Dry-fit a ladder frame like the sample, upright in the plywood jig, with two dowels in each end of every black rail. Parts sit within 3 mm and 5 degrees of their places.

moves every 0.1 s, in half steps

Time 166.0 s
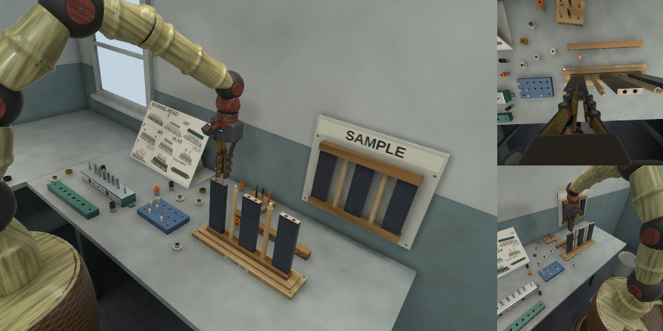C529 R489634478500600501579500439009e416517418

R498508499
R496506498
R496508498
R496508498
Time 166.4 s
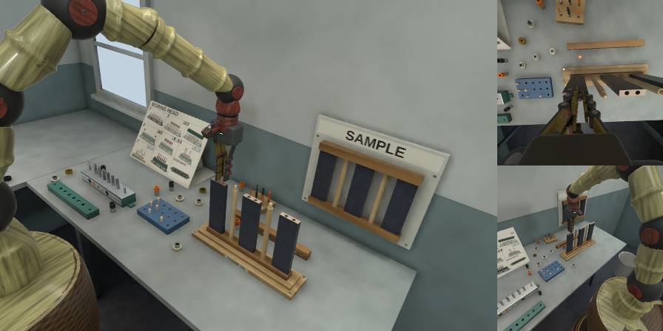C529 R489637478500600501579500439009e416518418

R498506499
hold
hold
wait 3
R496496500500500500509
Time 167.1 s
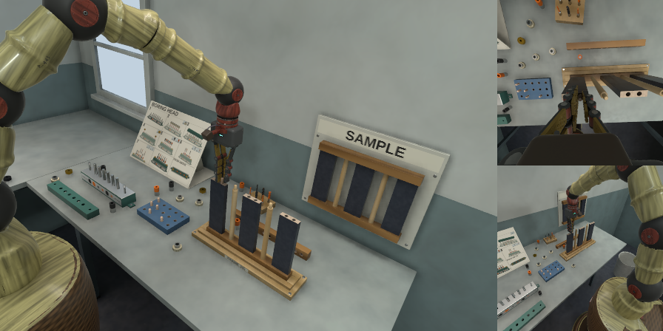C529 R489638478500600501579500439009e417518419

hold
hold
hold
hold
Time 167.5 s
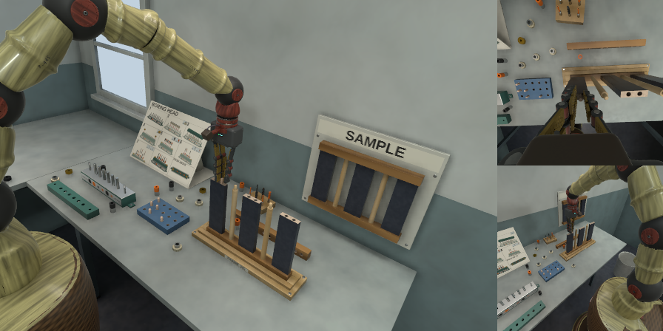C529 R489638478500600501579500439018e417518419

hold
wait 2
R498478499
R494460499
R479456503
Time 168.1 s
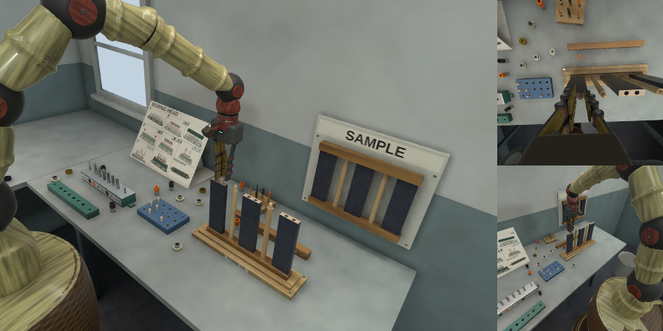C529 R489634479500600501579500439018e416517418

R456472508
R432502516
R412530522
R402550524
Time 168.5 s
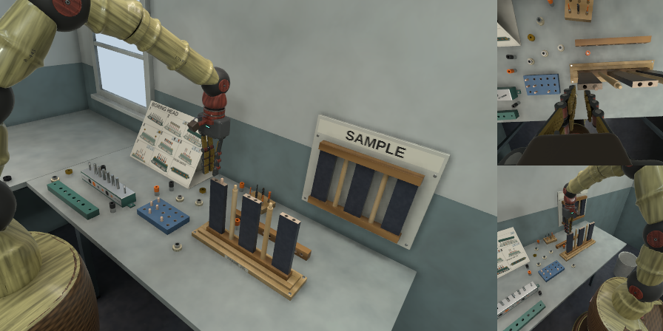C529 R476634481500600500579500439018e409514417

R402556524
R407562522
R413568520
R424578519
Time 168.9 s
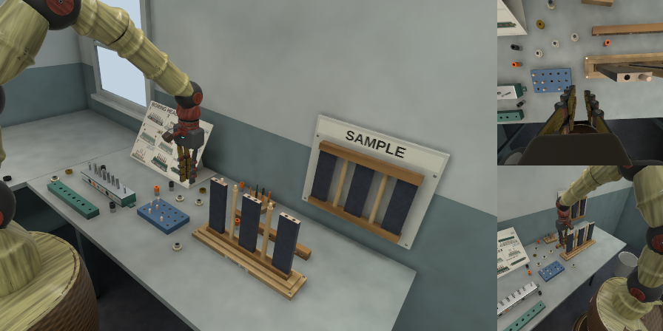C529 R457647487501600500579500439018e403515421

R431588518
R437592516
R438592514
R438590512
